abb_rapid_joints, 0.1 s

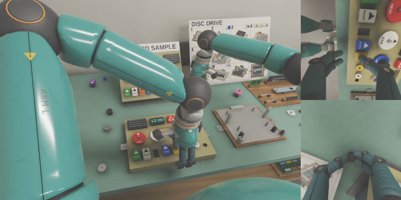R joints 117 53 -80 68 97 -88 -79, 640 -179 823, 0 1 -100, -50 87 1, 14, tips 0 -16 145, 12 14 147, -12 15 147. L joints 150 45 -100 129 -70 63 106, 325 9 857, 2 0 -100, 100 0 2, 37, tips 0 28 145, 12 -27 147, -12 -27 146. Torso joints 338. Base. Camera 69 153 1319, 73 -16 -67, -20 -98 1
T_ROB_R: MoveAbsJ [117.2,53.0,-79.7,68.0,96.7,-87.9,-79.2], vmax, fine, tool0;
T_ROB_R: g_MoveTo 13.8;
T_ROB_R: Set_thumb [0.0,-16.5,145.3];
T_ROB_R: Set_index [11.5,13.8,146.6];
T_ROB_R: Set_middle [-11.5,15.0,147.0];
T_ROB_L: MoveAbsJ [150.5,45.4,-99.8,129.0,-69.9,63.4,106.2], vmax, fine, tool0;
T_ROB_L: g_MoveTo 37.5;
T_ROB_L: Set_thumb [0.0,27.8,144.9];
T_ROB_L: Set_index [11.5,-26.7,146.8];
T_ROB_L: Set_middle [-11.5,-26.8,146.3];
Set_torso [337.5];
Set_base [0.0,0.0,0.0];

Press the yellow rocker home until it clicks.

T_ROB_R: MoveAbsJ [117.2,52.8,-79.7,67.5,96.7,-87.9,-79.5], vmax, fine, tool0;
T_ROB_R: g_MoveTo 0.0;
T_ROB_R: Set_thumb [0.0,-6.3,141.6];
T_ROB_R: Set_index [11.5,7.2,144.2];
T_ROB_R: Set_middle [-11.5,6.4,143.5];
T_ROB_L: MoveAbsJ [148.8,44.4,-101.1,128.8,-71.6,62.3,106.6], vmax, fine, tool0;
T_ROB_L: g_MoveTo 37.9;
T_ROB_L: Set_thumb [0.0,28.5,145.8];
T_ROB_L: Set_index [11.5,-27.3,146.7];
T_ROB_L: Set_middle [-11.5,-27.0,146.3];
Set_base [0.0,-0.1,0.0];
